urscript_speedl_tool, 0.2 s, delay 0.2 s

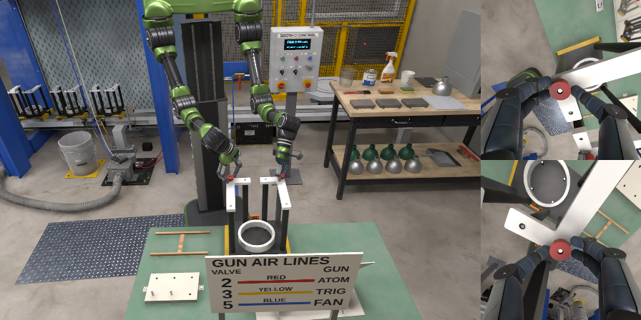R -60 877 1156, -1 100 -1, -78 -1 -62, 31, tips 0 -25 145, 12 22 146, -12 23 147. L 167 876 1164, 0 100 2, -38 1 -92, 29, tips 0 23 144, 12 -22 146, -12 -22 146. Base. Camera 1221, -1 56 83, 100 2 0

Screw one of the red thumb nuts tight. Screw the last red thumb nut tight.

speedl(in_tool([0.003, -0.003, -0.002, 0.01, 0.00, -0.04]), a=5) # right
rq_move(191) # right
set_thumb([0.000, 0.000, 0.000]) # right
set_index([0.000, 0.010, 0.001]) # right
set_middle([0.000, 0.013, 0.000]) # right
speedl(in_tool([-0.001, 0.002, -0.001, -0.01, 0.02, -0.01]), a=5) # left
rq_move(190) # left
set_thumb([0.000, 0.002, 0.005]) # left
set_index([0.000, 0.000, 0.000]) # left
set_middle([0.000, 0.000, 0.000]) # left
set_base([0.000, 0.000, 0.00])
